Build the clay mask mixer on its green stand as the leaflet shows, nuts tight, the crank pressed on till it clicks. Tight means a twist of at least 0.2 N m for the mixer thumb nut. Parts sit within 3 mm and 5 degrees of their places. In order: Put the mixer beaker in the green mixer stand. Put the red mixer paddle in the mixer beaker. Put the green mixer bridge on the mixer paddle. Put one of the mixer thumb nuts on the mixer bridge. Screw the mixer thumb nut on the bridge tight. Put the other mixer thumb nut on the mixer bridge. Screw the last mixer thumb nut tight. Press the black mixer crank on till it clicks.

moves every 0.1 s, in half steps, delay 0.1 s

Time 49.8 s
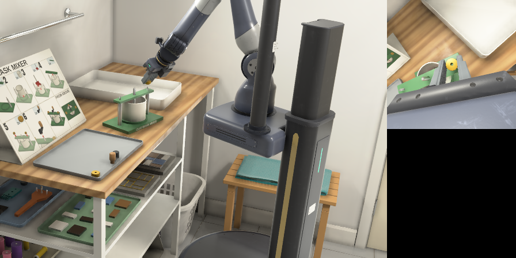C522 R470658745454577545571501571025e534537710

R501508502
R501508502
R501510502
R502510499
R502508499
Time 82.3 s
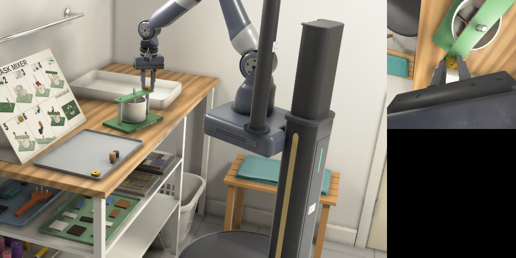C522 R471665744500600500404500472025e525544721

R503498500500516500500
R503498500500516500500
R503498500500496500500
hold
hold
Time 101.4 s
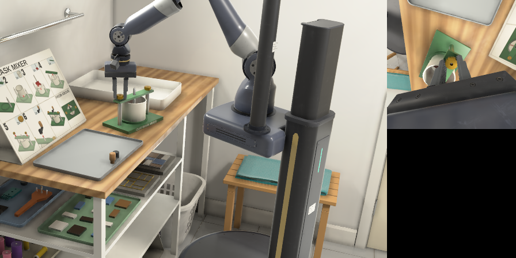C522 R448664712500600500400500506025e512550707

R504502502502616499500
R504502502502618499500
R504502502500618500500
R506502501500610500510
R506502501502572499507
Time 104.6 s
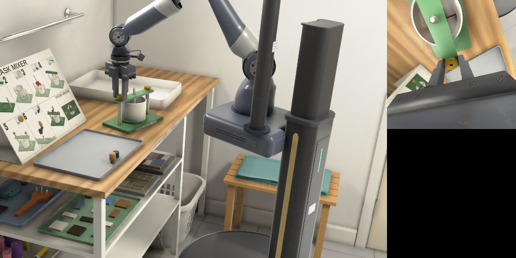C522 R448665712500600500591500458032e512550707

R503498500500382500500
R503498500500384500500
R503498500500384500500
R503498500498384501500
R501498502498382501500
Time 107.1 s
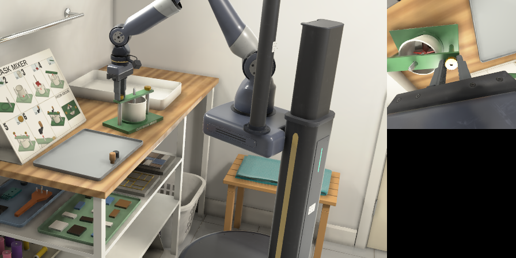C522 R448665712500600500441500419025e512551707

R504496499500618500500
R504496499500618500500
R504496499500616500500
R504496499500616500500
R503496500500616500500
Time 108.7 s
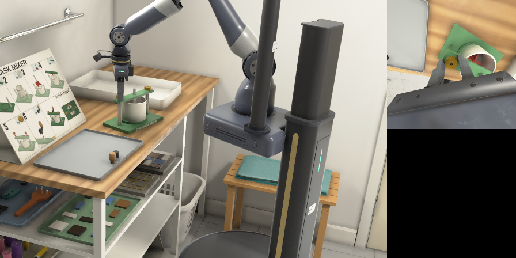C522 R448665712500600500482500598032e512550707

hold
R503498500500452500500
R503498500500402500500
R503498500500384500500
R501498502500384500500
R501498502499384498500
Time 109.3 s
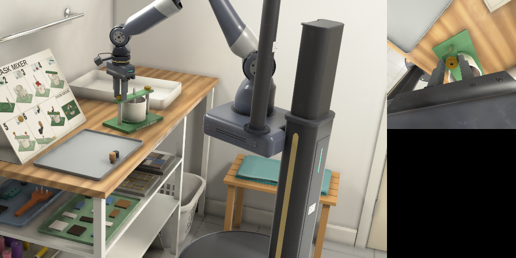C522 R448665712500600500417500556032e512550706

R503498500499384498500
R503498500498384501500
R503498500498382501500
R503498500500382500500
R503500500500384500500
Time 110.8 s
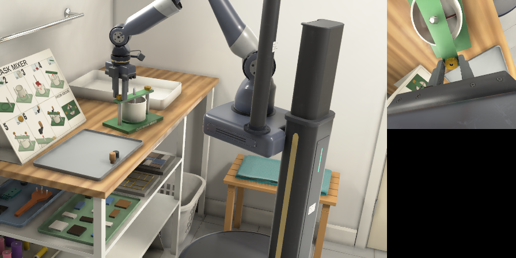C522 R448665712500600500591500458032e512551707

R503498500500384500500
R503498500500384500500
R503498500498382501500
R503498500498382501500
R501498502500384500500
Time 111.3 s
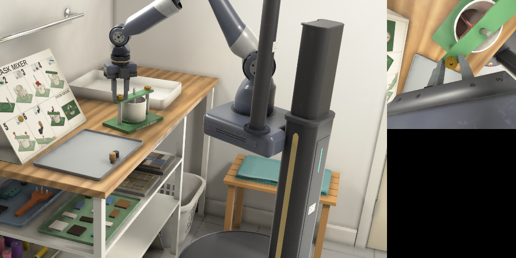C522 R448665712500600500579500561032e512550707

R501500502500390500488
R503500500500426500500
R503498500500476500500
R503498500500540500500
R503498500500592500500
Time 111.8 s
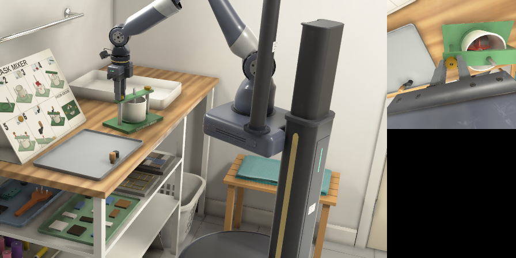C522 R448665712501600500548500588025e512551707

R503498500501614502500
R503498500501616502500
R503498500500616500500
R504498502500618500500
R504498502500616500500
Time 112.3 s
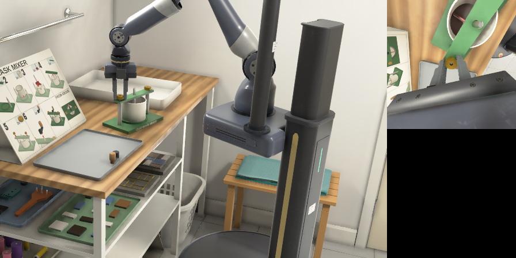C522 R448665712500600500600500498025e512550707

R504498502500616500500
R504498502500616500500
R504496502500616500500
R504496502502618499500
R506496501502616499500
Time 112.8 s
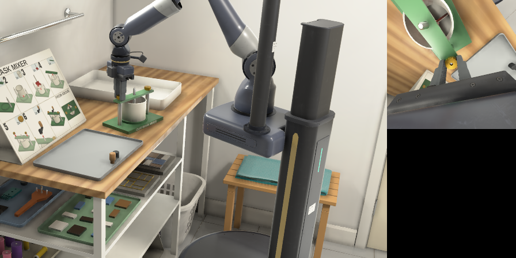C522 R448665712500600500544500410025e512551707

R506496501500616500500
R506496501500618500500
R506496501500616500500
R504496499500618500500
R504496499500616500500
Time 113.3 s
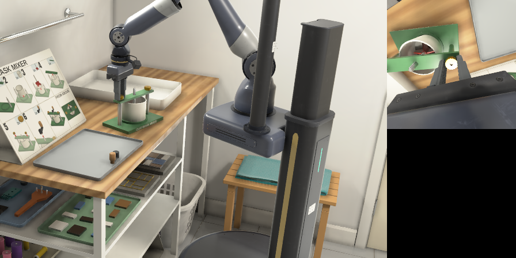C522 R448665712500600500440500420025e512550707

R504496499500616500500
R504496499500616500500
R504496499500618500500
R504496499500616500500
R504496499500616500500
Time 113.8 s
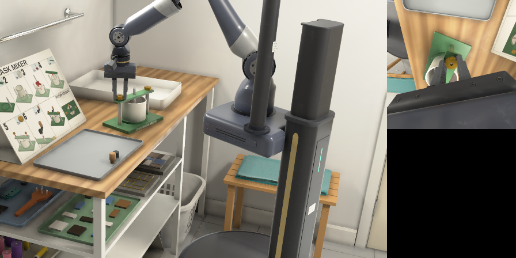C522 R448665712500600500401500517025e512551707

R504496499500616500500
R503496500500618500500
R503496500500618500500
R503496500500610500510
R503496500500572500507
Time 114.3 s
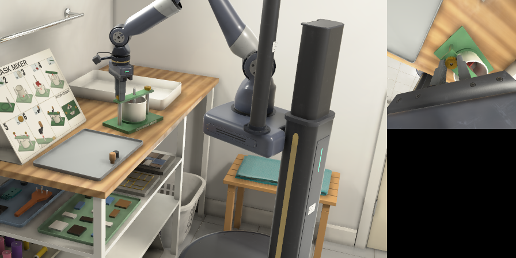C522 R448665712500600500468500595026e512551707

R503496500500532500500
hold
R503498500500502500500
hold
hold
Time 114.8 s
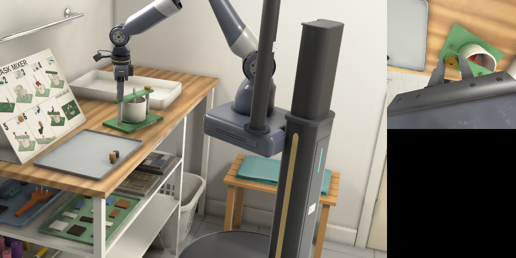C522 R448665712500600500483500599032e512550707

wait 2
R503500500500450500500
R503500500500402500500
R502498499500386500500
R501498502500384500500
R501498502500384500500
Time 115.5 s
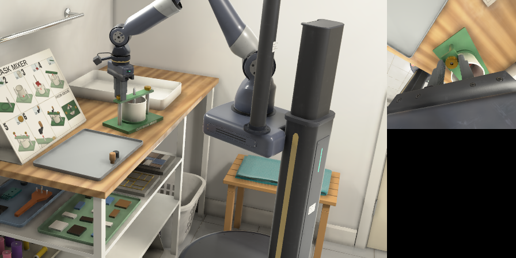C522 R448665712500600500424500565032e512550706

R503498500498382501500
R503498500498382501500
R503498500500382500500
R503498500500384500500
R503498500499382498500
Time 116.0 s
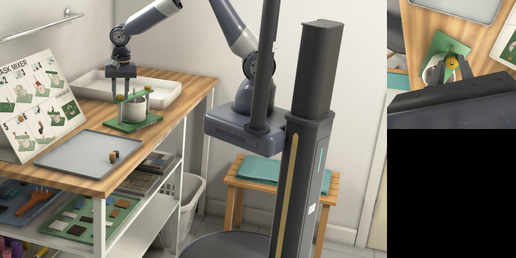C522 R448665712500600500408500461032e512550706

R501498502499384498500
R501500502500384500500
R503500500500384500500
R503498500500384500500
R503498500498382501500
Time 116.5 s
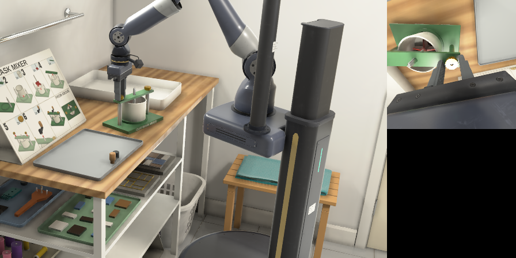C522 R448665712501600500492500400032e512551706

R503498500498382501500
R503498500500384500500
R503498500500382500500
R503498500500382500500
R501498502500384500500
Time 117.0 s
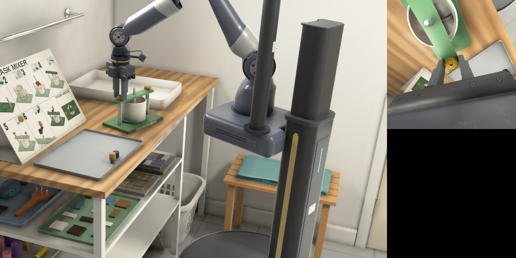C522 R448665712500600500585500448032e512550707

R501498502500384500500
R503500500500382500500
R503500500500384500500
R503498500500384500500
R503498500498382501500
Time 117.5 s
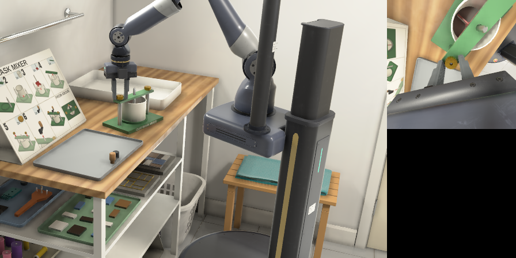C522 R448665712500600500585500552032e512551706

R503498500498390501488
R503498500500428500500
R503498500500476500500
R503498500500538500500
R503498500500590500500
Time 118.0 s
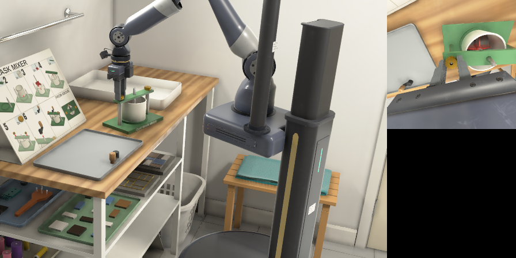C522 R448665712500600500540500592025e512550707

R503498500500614500500
R503498500500618500500
R503498500500618500500
R504498502500618500500
R504498502500618500500
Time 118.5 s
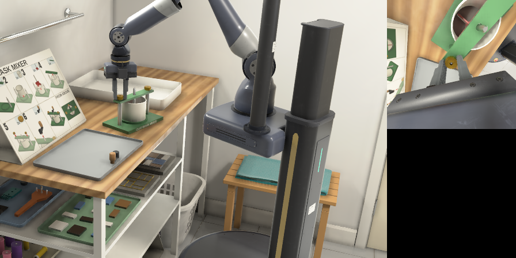C522 R448665711500600500600500510025e512550707

R504498502502616499500
R504498502502616499500
R504498502500616500500
R504498502500616500500
R506498501502616499500
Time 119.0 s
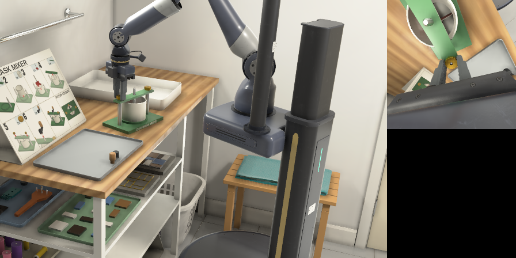C522 R448665712500600500554500416025e512550707

R506498501502616499500
R506498501500616500500
R506498501500618500500
R506498501500618500500
R504498499500618500500
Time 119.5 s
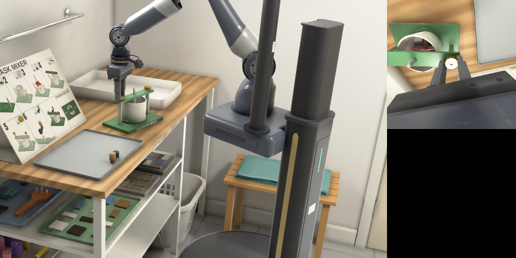C522 R448665712500600500450500414025e512550707

R504498499500618500500
R504498499500616500500
R504498499500616500500
R504496499500618500500
R504496499500616500500
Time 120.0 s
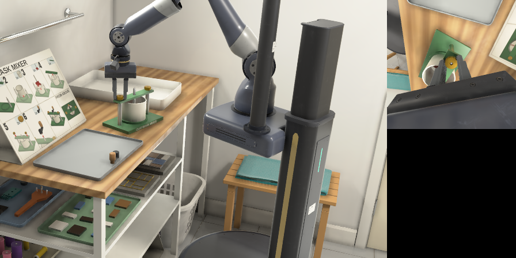C522 R448665712500600500400500506025e512550707

R504496499500618500500
R504496499500616500500
R503496500500616500500
R503496500500610500510
R503496500500574500507
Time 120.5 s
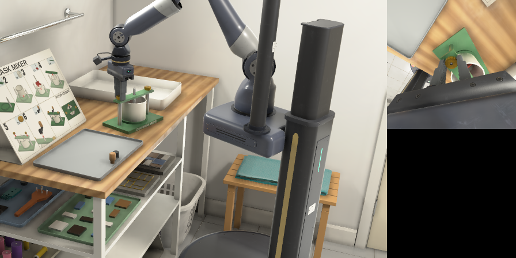C522 R448665712500600500459500591025e512550707

R503498500500532500500
hold
hold
R502498499500500500500
hold
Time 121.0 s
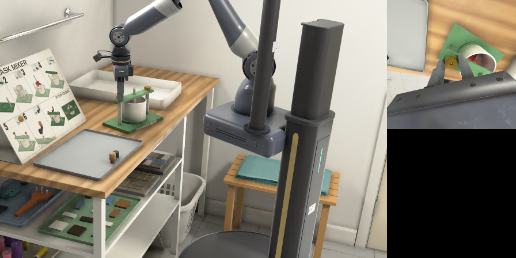C522 R448665712500600500482500598032e512550707

hold
hold
R503498500500452500500
R503498500500402500500
R503498500500384500500
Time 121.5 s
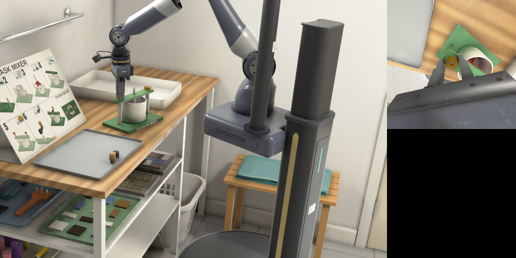C522 R448665712500600500449500586032e512551706

R501498502500384500500
R501498502498382501500
R503498500497382500500
R504498502500382500500
R503500500500382500500
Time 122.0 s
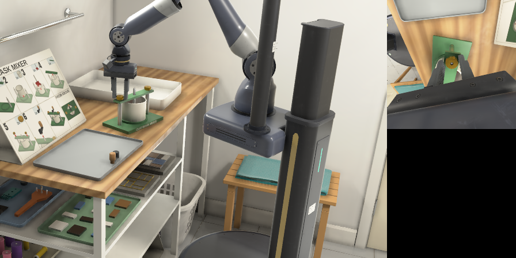C522 R448665712500600500400500493032e512550707

R503500500500384500500
R503498500500382500500
R503498500500382500500
R503498500499384498500
R501498502499384498500
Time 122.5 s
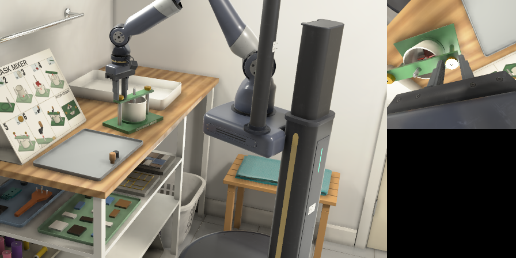C522 R448665712501600500461500408032e512550706

R501498502498384501500
R503498500498384501500
R503498500500384500500
R503498500500382500500
R503500500500384500500
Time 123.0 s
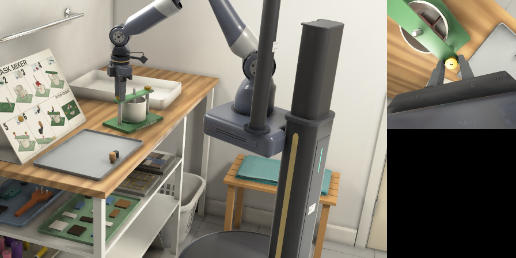C522 R448665712500600500565500424032e512550707

R503498500500382500500
R503498500500382500500
R501498502500382500500
R501500502500392500479
R503498500500432500500
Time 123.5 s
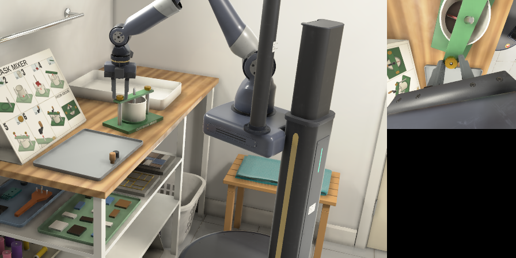C522 R448665712500600500598500522030e512551706

R503498500
hold
hold
hold
R503498500500540500500
R503498500500580500500
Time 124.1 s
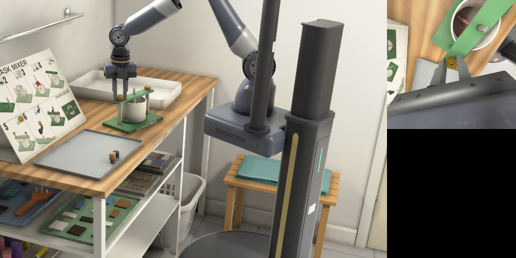C522 R448665712500600500598500520025e512551706

R503498500500596500500
R503498500500598500500
R503498500500598500500
R503498500500596500500
R503498500501596502500
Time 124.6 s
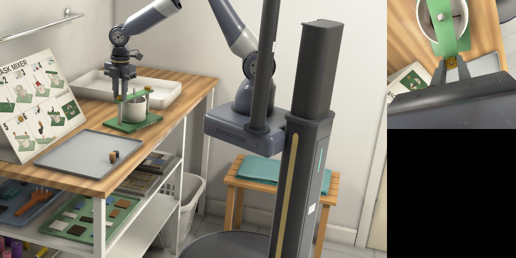C522 R448665712501600500576499435025e512551707

R503498500501598502500
R503498500500596500500
R503498500500598500500
R503498500500598500500
R503498500500596500500
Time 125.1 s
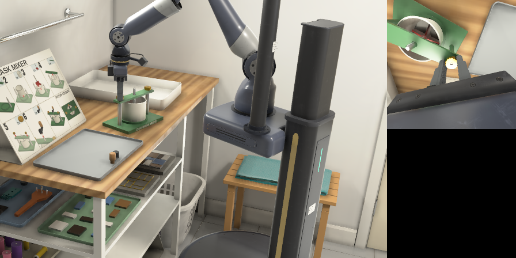C522 R448665712500600500495500400025e512551707

R503498500500596500500
R503498500500592500500
R503498500500576500500
R503498500500554500500
R503498500500544500500
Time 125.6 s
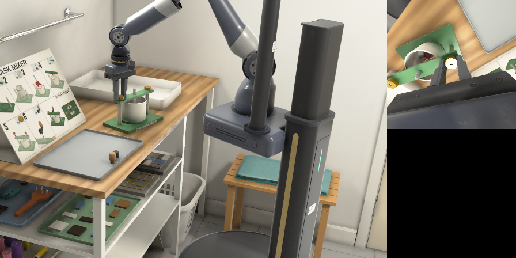C522 R448665712500600499429500430025e512551707

R503498500502542499500
R503498500502542499500
R503498500500540500500
R503498500500542500500
R503498500500542500500
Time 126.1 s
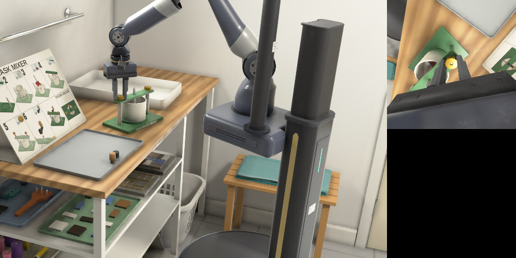C522 R448665712500600500407500463025e512551707

R503498500500542500500
R503498500500542500500
R503498500500542500500
R504498502500542500500
R504498502500542500500
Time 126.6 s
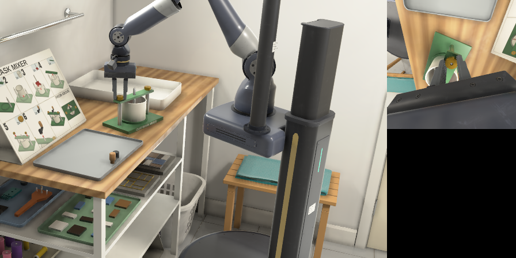C522 R448665712500600499400500502025e512551707

R504498502502540499500
R503498500502530499500
R503498500500494500500
hold
hold
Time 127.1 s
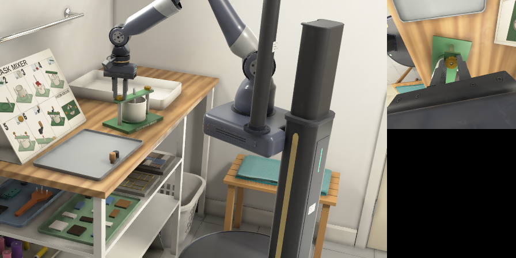C522 R448665712500600500401500515025e512551707

hold
hold
R503498500500514500500
R503498500500528500500
R503498500500524500500
hold
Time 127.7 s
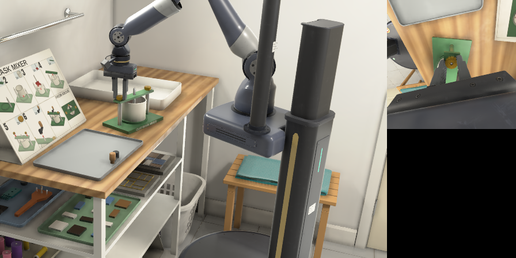C522 R448665712500600500404500527025e512551707

hold
R503498500500502500511
hold
hold
hold
